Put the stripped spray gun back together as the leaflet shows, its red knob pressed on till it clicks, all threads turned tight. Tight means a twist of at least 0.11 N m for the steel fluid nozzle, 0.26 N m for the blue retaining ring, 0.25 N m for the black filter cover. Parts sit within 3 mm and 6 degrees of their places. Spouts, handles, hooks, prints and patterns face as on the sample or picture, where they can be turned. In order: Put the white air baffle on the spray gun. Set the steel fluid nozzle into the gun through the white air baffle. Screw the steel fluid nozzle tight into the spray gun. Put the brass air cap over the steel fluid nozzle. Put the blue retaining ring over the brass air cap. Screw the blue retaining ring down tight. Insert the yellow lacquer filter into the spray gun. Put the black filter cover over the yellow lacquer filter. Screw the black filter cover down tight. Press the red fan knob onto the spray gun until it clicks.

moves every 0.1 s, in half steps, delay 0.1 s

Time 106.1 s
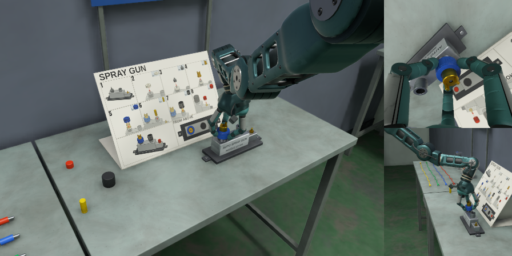C533 R532642466485598514426479564036t500473653i523513653m477513653e539569405

R498498498500606502500i489493495m511493495
R496498499500608500500t500509497i491494496m509493496
R496498501500608500500i491494496m509493496
R496498501500606502500i491494497m509493496
R496498501500606502500i491493497m509493496
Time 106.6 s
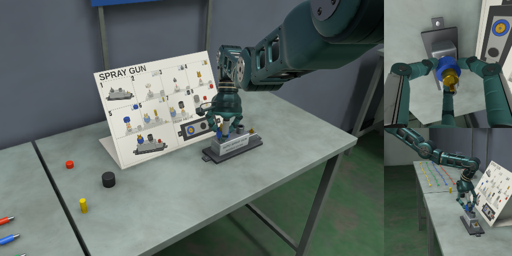C533 R532642466503598521511479597036t500473653i523513652m477513653e541565408

R496498501500606500500i491493496m509493496
R498500502500608500500t500510496i490493495m510492495
R498500502502608502500t500511496i489492495m512491495
R498498502502606500500t500512495i488491494m513491493
R498498502500606500500t500511496i489492495m511491494
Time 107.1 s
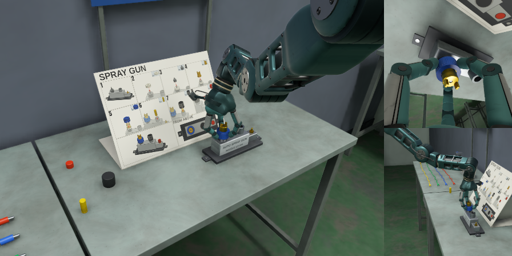C533 R532642466518598510587479546036t500473653i523513653m477513653e543570405

R498500502500606500500t500509497i491493496m509493496
R500498502500606500500t500510497i490493496m510492496
R500498502502608500500t500511496i489492495m511491495
R500500502502608500500t500510496i490493495m510492495
R500500502500606500500i490493495m510492495
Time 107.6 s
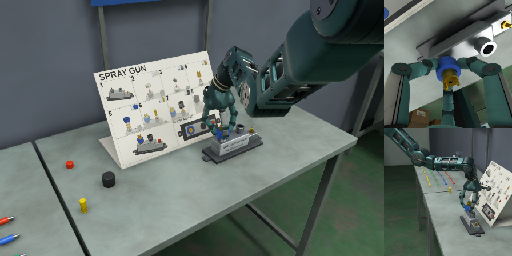C533 R532642466518598490586479454036t500473653i523513653m477513653e544576399

R502498502500606500500t500511496i489492495m511491494
R502498502500600500500t500510497i490492496m510492496
R500498500500564500500i490492496m510492496
Rt500509497i491493496m509492496
Ri491492496m509492496
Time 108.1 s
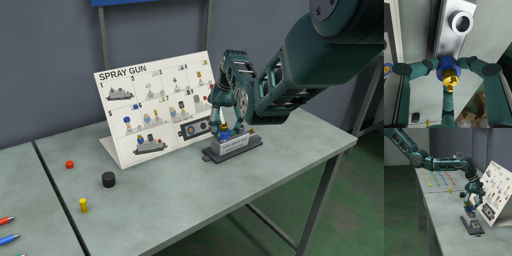C533 R532642467506598480531479407036t500473653i523513653m477513653e543579396

R498500500500500500500i491492496m509492496
Ri491492496m509492496
Ri491492496m509492496
Rt500507498i492494497m507494497
R500498500500498500500t500503499i497498499m502498499
R500498500500494500500t500499500i501500500m499500500
R500500500500492498500t500499500i501501500m499501500
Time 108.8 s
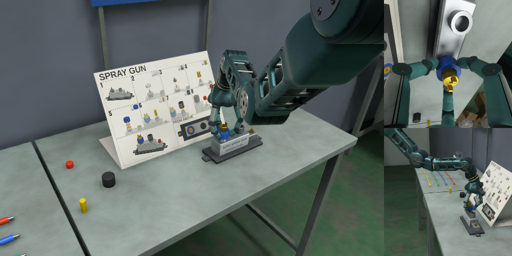C533 R532642467506598481531480407037t500473653i523513653m477513653e543579396

R500500498500482498500t500498500i501501500m499501500
R497500497500450500500t500498500i502501500m498501500
R497500497498414500500t500495500i504503500m496503500
R500500498498396500500i503502499
R500500500500392500500t500498499m498501499
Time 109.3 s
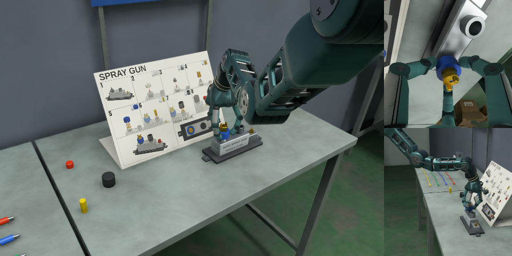C533 R532642466514598484562479425045t500469653i527515653m474515653e543578397

R500500498500392500500
R500500498500394500500
R500500498500394502500
R501500496500392502500
R502498498500392500500
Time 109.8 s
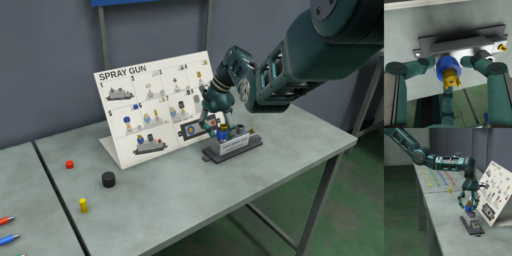C533 R532643466521598502597479509049t500467652i528516652m472516652e544574401

R502500498500392500500
R500500500500392500500
R502500500500392498500
R502498500500394498500
R502498500498394500500
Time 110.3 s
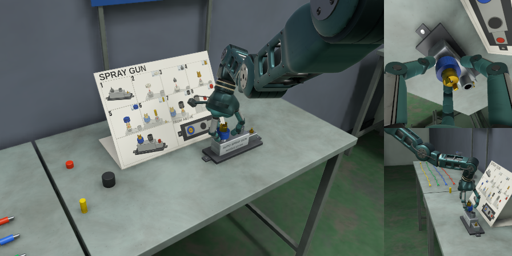C533 R532643466510598519547479586049t500467652i528516652m472516652e542568406

R502500498498392500500
R502498500500392500500
R500500500500392500500
R500500502500392500500
R500500502500392500500
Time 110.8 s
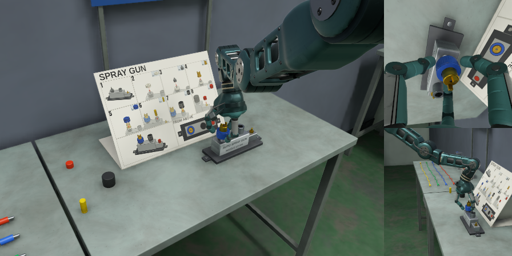C533 R532642466490598519455479587049t500467652i528516652m472516652e540566407

R500500502500392500500
R500500502502392500500
R500500502502394500500
R500500500500394498500
R498500502500392498500
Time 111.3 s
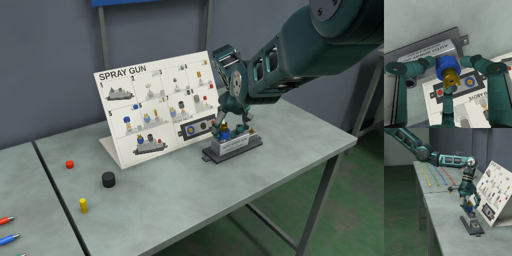C533 R532642466478598502403478511049t500467652i528516652m472516652e539571403

R498502502500392500500
R498500500500392500500
R498500500500394500500
R498500500500394502500
R500500500500394502500
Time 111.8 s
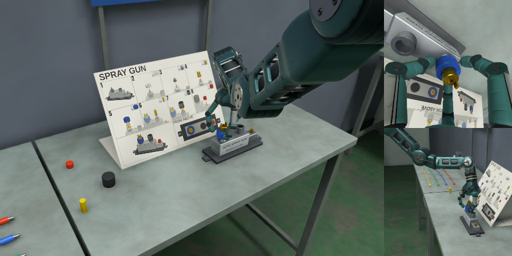C533 R532642466487598483437479426049t500467652i528516652m472516652e540576398

R500500500502400500500
R498500500502434500500
hold
hold
R502500500
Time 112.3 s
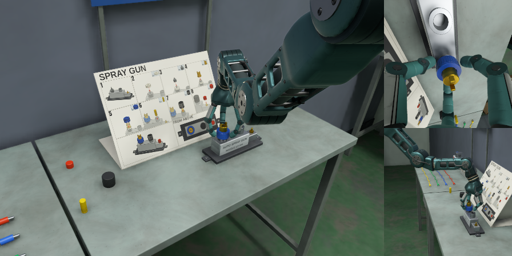C533 R532642467499598479497479402049t500467652i528516652m472516652e542579396

R502500500500500500500
hold
R500500500500502500500t500504500i496498500m504498500
R500500500500504500500
R500500500500510500500t500504500i496498500m504498500
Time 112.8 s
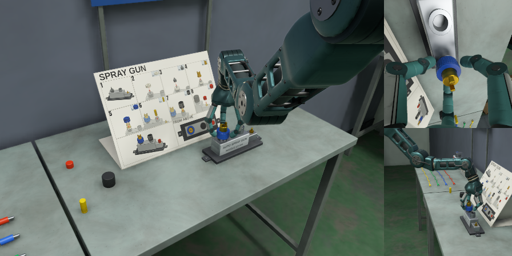C533 R532642467499598479497479402047t500468652i528516652m472516652e542579396

R500500500500518500500t500504500i496498500m504498500
R502500500500542500500t500504500i496498500m504498500
R502500498500578500500t500499500i499500500m501500500
R502500498500604500500t500505498i493496497m507496497
R502500498500612500500t500511496i486492494m514492494
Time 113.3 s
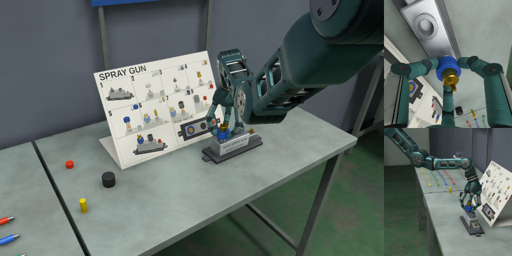C533 R532642467492598481465479409039t500472653i524514653m476514653e541578396

R502500498500612500500t500515494i483490491m518490491
R502498498500612500500
R500498498498612500500i484491492
R500498498498612500500
R499498496500612500500m516490492
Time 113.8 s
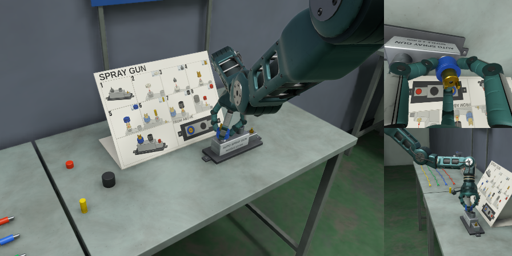C533 R532643466479598496404479481036t500473652i522513652m477513652e539574401

R499498496500612500500
R497498497498614500500
R498498498498614500500
R498498498500600500500
R500498498500580500500
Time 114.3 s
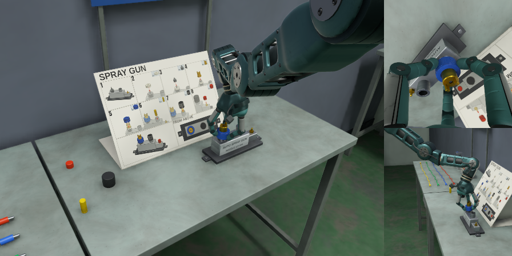C533 R532643466486598515433479571036t500473652i522513651m477514652e539567407

R500500500500558502500i485491493m518489491
R500500500500540502500
R500500500500526500500
hold
hold
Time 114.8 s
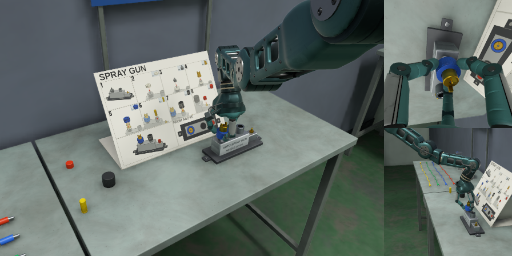C533 R532642466495598520473479594036t500474651i522513651m476514652e540565408

hold
R502498500500504502500t500506498i492496497m509494496
Rt500501500i499500500m501500500
R502498502502502500500t500499500i501500500m499500500
R502500502502496500500t500499500i501501500m499501500
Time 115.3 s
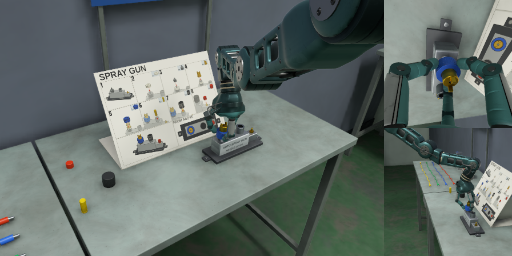C533 R532642466494598520475480595038t500473652i523513652m475514653e540565408

R500502502500492500500t500498500i501501500m499501500
R500502502500484500500t500498500i501501500m498501500
R500500502500454500500i501501499
R502500500500424500500
R502500500500408500500i502501500m499501500
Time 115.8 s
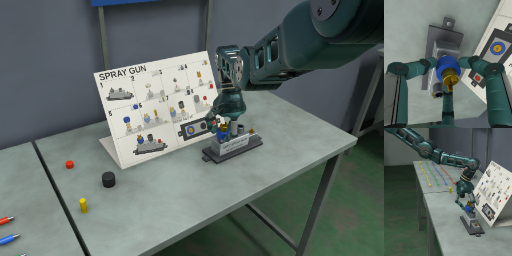C533 R532642466491598519459479589044t500470652i525515652m473516653e540565408

R500500500500404500500t500499500i502501501
R500498502500402500500
R500500502500404500500t500498500i501501500
R500500502500404500500i501501500
R500500502500404500500
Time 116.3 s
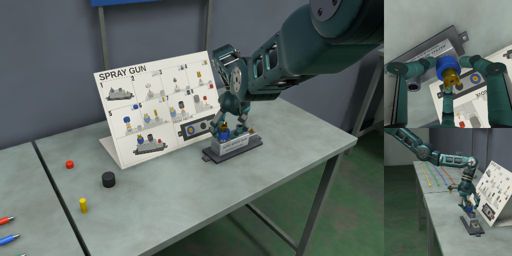C533 R532642466479598506406479527047t500468652i527516652m472516653e539570404

R498500502502404500500
R498500500502412500500
R500500500502444500500
R500500500500478500500
Rt500500501
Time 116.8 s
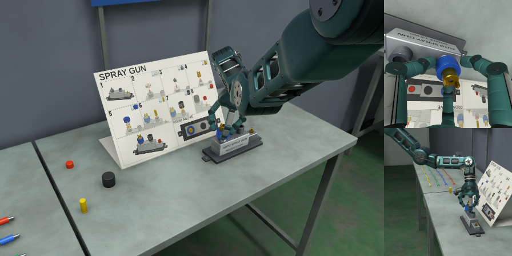C533 R532642467481598491413479455048t500467652i528516652m472516653e540575399

R500500500
R500498500t500499500
R500484498m499500500
R500464498
R497436497506500499500
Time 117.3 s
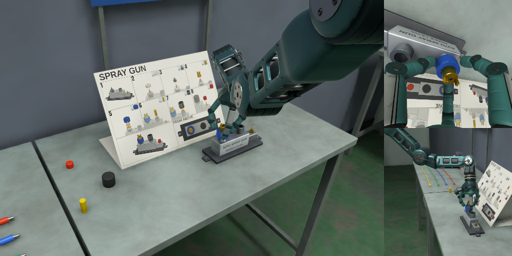C533 R532640466481598490414479454049t500467652i528516652m472516653e540575399

R495416495514500497500
R488412490523498495500
R482422483529496494500
R475434477533494493500
R470444474535494492500
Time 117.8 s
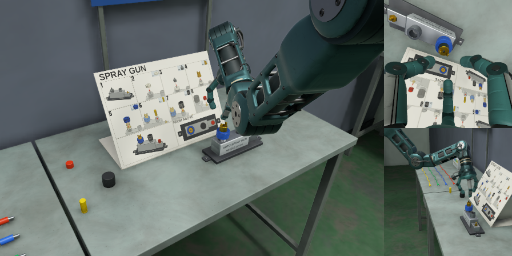C533 R530620465485599509414491449049t500466652i528516652m471517653e538582391

R463454469536494494500
R456460464534490495500
R443468455532486495500
R430472448528482496500
R420482439516478499500
